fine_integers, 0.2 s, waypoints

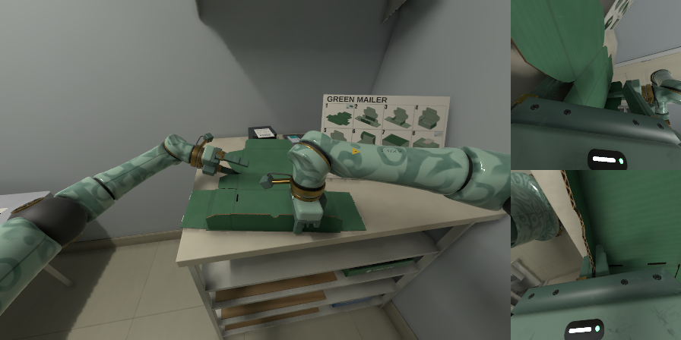R 526 -67 849, 1 0 -100, 100 9 1, 3. L 689 103 908, 9 -94 -32, -57 -31 76, 104. Base. Head 6 34. Camera 240 9 1212, 82 9 -56, 11 -99 0
52628,-6707,84939,21113,23160,163,253,68864,10256,90813,18615,-5176,4888,10413,0,0,0,1064,5922

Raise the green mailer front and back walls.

52519,-6636,84689,21038,23202,90,0,67063,10306,90464,18105,-8151,6848,10400,-18,-10,0,1111,6019
